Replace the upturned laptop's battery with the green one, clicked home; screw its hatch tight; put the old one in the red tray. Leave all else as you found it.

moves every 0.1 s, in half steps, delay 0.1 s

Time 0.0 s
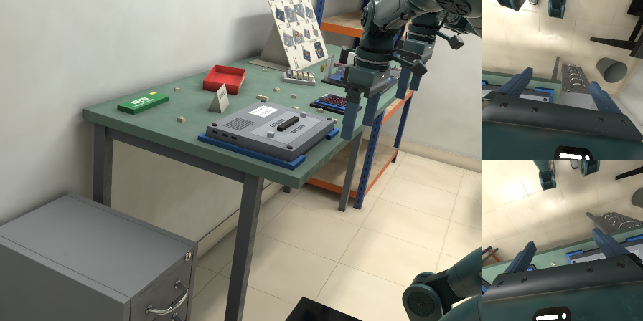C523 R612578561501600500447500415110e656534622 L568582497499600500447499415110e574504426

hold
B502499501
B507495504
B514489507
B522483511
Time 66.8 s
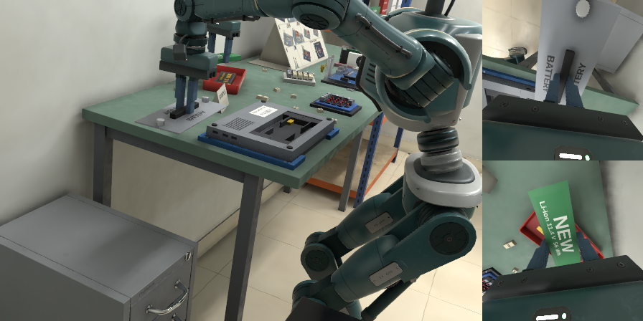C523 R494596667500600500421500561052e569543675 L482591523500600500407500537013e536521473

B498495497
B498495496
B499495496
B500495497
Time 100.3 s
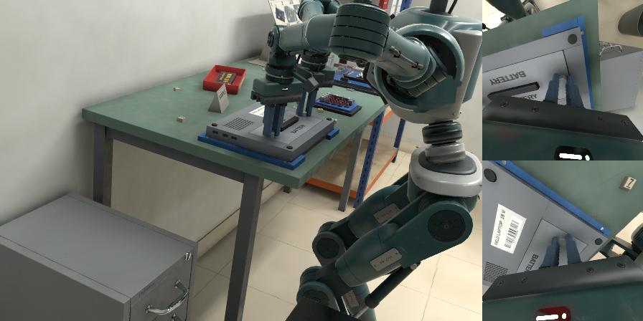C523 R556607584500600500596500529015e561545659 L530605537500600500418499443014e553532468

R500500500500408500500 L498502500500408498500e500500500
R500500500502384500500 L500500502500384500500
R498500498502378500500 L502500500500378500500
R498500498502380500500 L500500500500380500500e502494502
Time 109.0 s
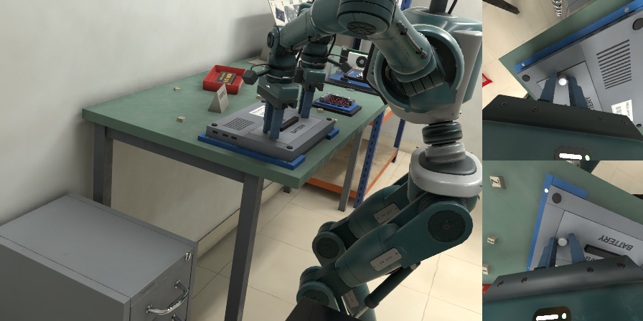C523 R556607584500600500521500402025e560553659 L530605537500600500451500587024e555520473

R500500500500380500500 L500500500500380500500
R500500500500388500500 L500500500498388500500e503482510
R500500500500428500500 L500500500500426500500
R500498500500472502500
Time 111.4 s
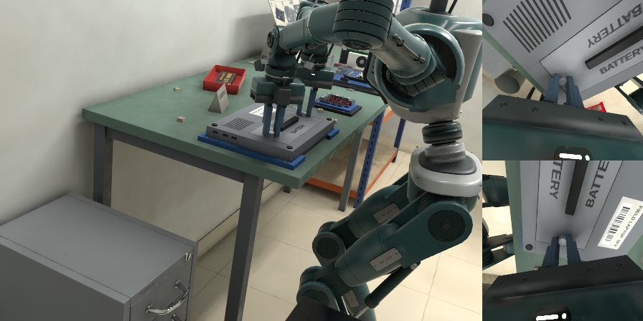C523 R556607584500600501401500514015e560551659 L530605538500600500599500516014e554527470

R500502498498610500500 L500502498502610500500
R498502498498610500500 L500502498502610500500e498516496
R498502498498610500500 L500502498502612500500
R498502500498612500500 L500502500500612500500
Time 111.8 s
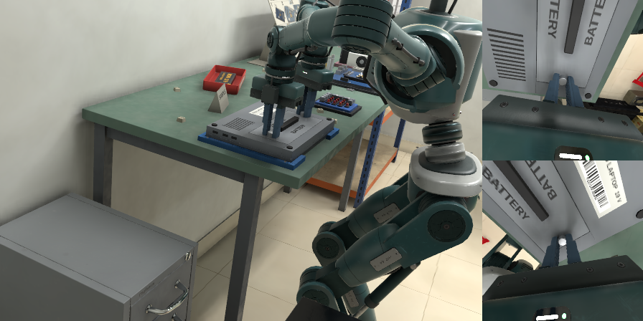C523 R556607584500600500441500581015e560549659 L530605538500600500581500441014e553529469

R500502500500608500500 L500502500500606500500
R500502500500584500500 L500502500502582500500
R500500500500470500500 L500500500500470500500
hold
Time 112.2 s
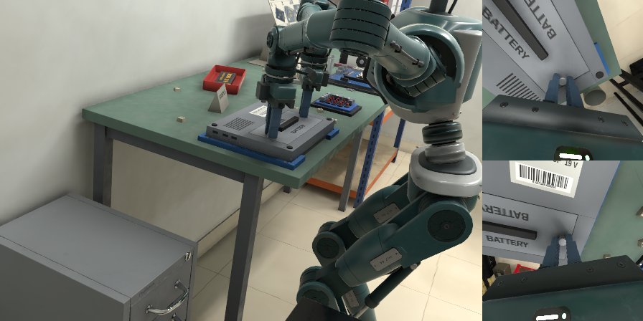C523 R556607584500600500509500600015e560548659 L530605538500600500521500402014e553530469

hold
hold
hold
L500500500500542500500e498508498
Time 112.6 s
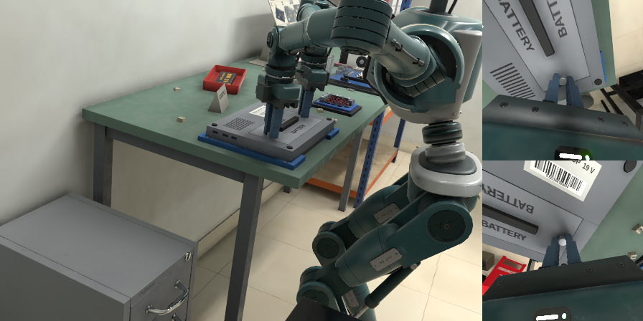C523 R556607584500600500482500598015e560549659 L530605538500600500546500411014e553529469

L500500500500582500500
L500502500500600500500
L500502500502596500500
L500502500502574500500
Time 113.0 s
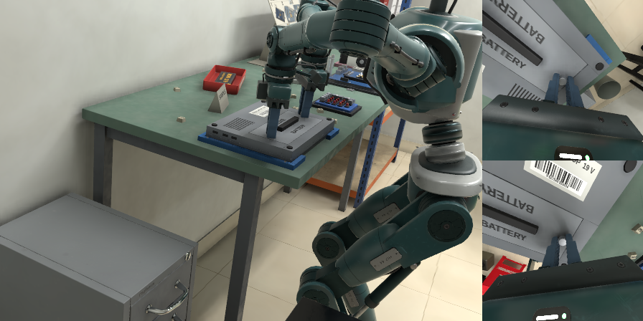C523 R556607584500600500482500598015e560549659 L530605538500600500494500400014e553530469

L500500500500480500500
L500500500498454500500
hold
hold
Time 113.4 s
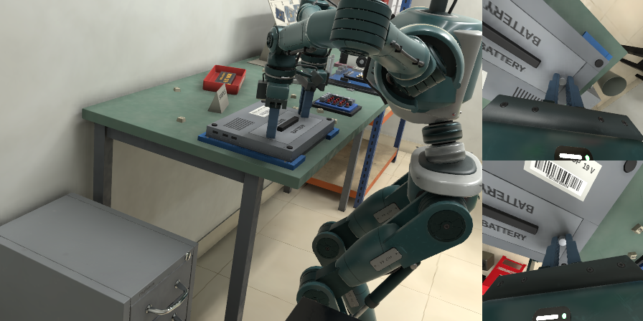C523 R556607584500600500482500598015e560549659 L530605538500600500493500400014e553529469

hold
R500500500500522500500 L500500500500522500500
R500500500500542500500 L500500500500542500500
R500500500500552500500 L500500500500552500500e498508498
R500500500500550500500 L500500500500550500500
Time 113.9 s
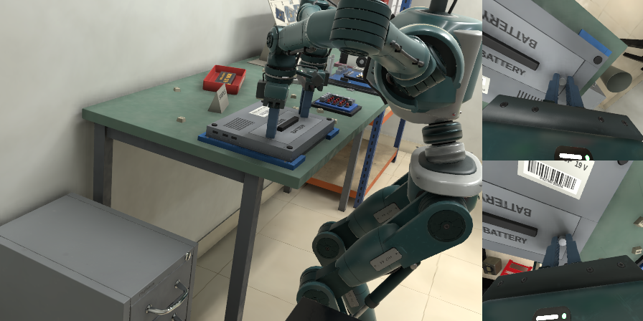C523 R556607584500600500496500600015e560549659 L530605538500600500480500402014e553529469

R500500500500534500500 L500500500500534500500
hold
hold
hold
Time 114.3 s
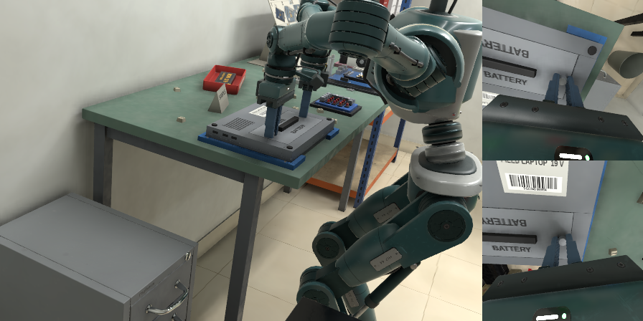C523 R556607584500600500519500598015e560548659 L530605538500600499457499410014e553530469

R500500500500502500526 L500500500500500500526
hold
hold
hold
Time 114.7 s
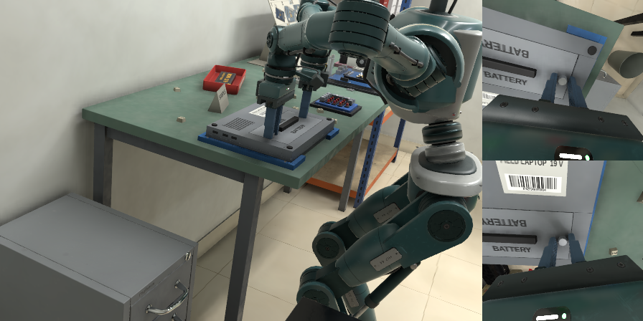C523 R556607584500600500520500598028e560548659 L530605538500600499457499410027e553530469

hold
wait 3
R500498500 L500498500
R500496500 L500496500
R500484500 L500484500
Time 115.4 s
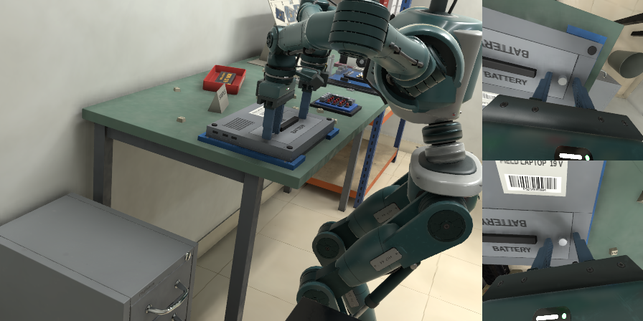C523 R556607584500600500520500598041e560548659 L530605538500600499457499410040e553530469

R500466500 L500468500
R502442504 L498446498
R507420511 L495426491
R510410517 L494414483
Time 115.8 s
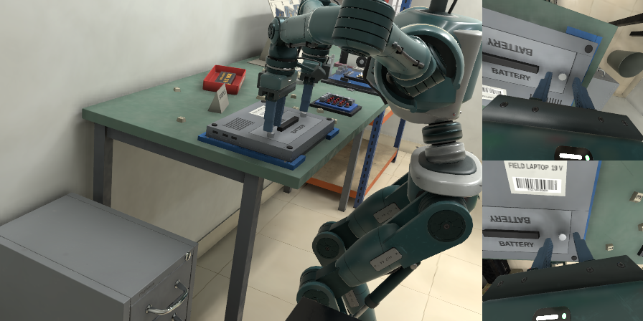C523 R556600584500600500520500598041e561544659 L530598537500600499457499410040e555529468

R514410522 L492416477
R512424521 L492430477e520502484
R510442519 L494448481
R507468511 L497470490
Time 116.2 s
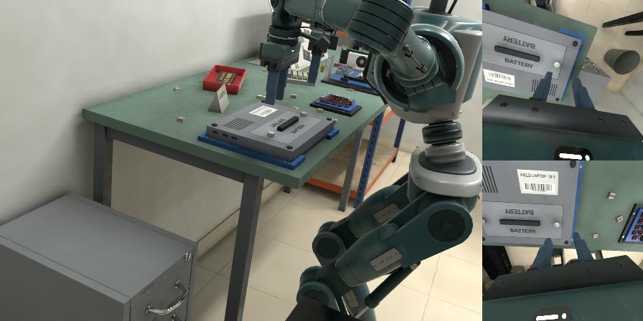C523 R558582588500600500520500598041e564535662 L529581533500600500457500410040e560527465

R504486504
hold
hold
hold
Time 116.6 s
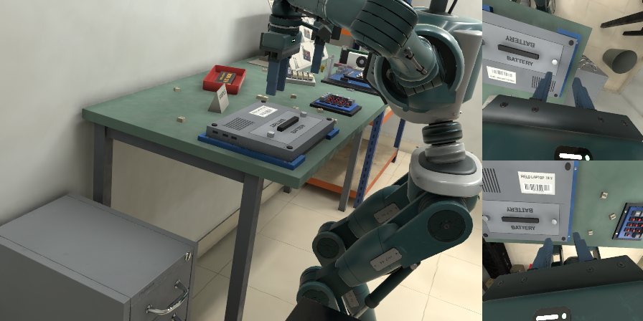C523 R559577589500600500520500598041e565533663 L529577532500600500457500410040e561527464

hold
hold
hold
hold
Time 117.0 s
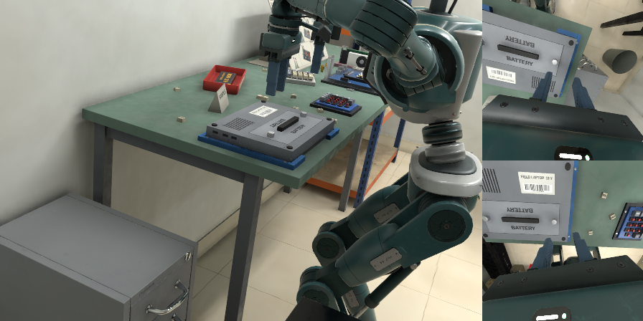C523 R559578589500600500520500598041e565533663 L529577532500600499457500410040e561527464

hold
hold
hold
hold
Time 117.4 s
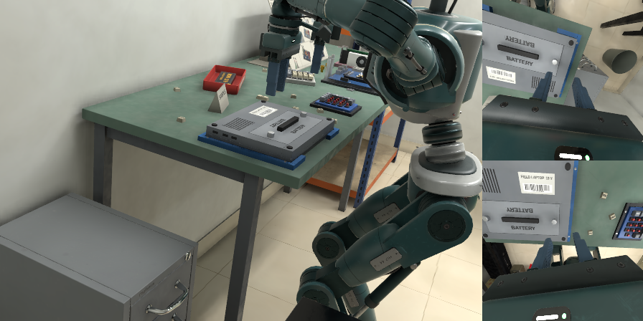C523 R559578589500600500520500598041e565533663 L529578532500600499457500410040e561527464

done
